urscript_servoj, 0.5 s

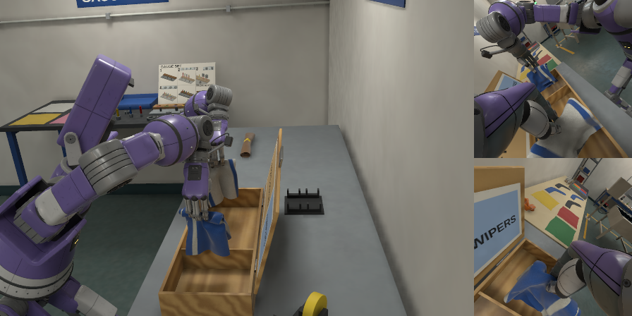R joints 158 22 -107 96 -67 111 -24, 468 -95 1083, 0 17 -98, 0 -98 -17, 0, tips 14 38 124, 19 54 126, 4 52 126, -13 48 122. L joints 121 61 -57 99 123 -95 -42, 443 218 1098, 0 0 -100, 0 100 0, 0, tips 16 -38 125, 21 -53 126, 5 -50 126, -12 -47 122. Torso joints 362. Base. Camera 703 -1072 1628, -13 92 -37, 99 12 -6
servoj([2.7622, 0.3847, -1.8619, 1.6795, -1.1663, 1.9323, -0.4181]) # right
rq_move(254) # right
set_thumb([0.014, 0.038, 0.124]) # right
set_index([0.019, 0.054, 0.126]) # right
set_middle([0.004, 0.052, 0.126]) # right
set_ring([-0.013, 0.048, 0.122]) # right
servoj([2.1095, 1.0658, -1.0032, 1.7241, 2.1520, -1.6651, -0.7272]) # left
rq_move(255) # left
set_thumb([0.016, -0.038, 0.125]) # left
set_index([0.021, -0.053, 0.126]) # left
set_middle([0.005, -0.050, 0.126]) # left
set_ring([-0.012, -0.047, 0.122]) # left
set_torso([0.362])
set_base([0.000, 0.000, 0.0000])

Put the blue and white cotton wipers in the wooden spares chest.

servoj([2.6825, 0.4372, -1.9073, 1.7227, -1.2674, 1.8641, -0.4339]) # right
rq_move(255) # right
set_thumb([0.019, 0.070, 0.109]) # right
set_index([0.020, 0.033, 0.117]) # right
set_middle([0.005, 0.041, 0.120]) # right
set_ring([-0.013, 0.047, 0.122]) # right
set_thumb([0.019, -0.070, 0.109]) # left
set_index([0.019, -0.032, 0.117]) # left
set_middle([0.005, -0.042, 0.121]) # left
